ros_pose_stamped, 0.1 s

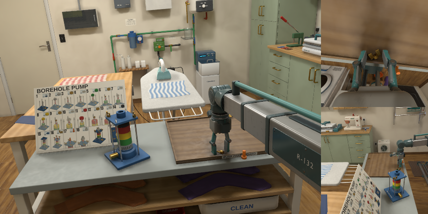R 744 78 26, 0 0 -100, 20 -98 0, 43. Camera -205 356 581, 94 -5 -35, -9 -99 -8
pose: {position: {x: 0.7443, y: 0.0781, z: 0.0263}, orientation: {x: -0.995, y: -0.099, z: 0.001, w: 0.001}}
gripper: {position: 0.0428}

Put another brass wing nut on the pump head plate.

pose: {position: {x: 0.7444, y: 0.0781, z: 0.0229}, orientation: {x: -0.995, y: -0.099, z: 0.000, w: 0.001}}
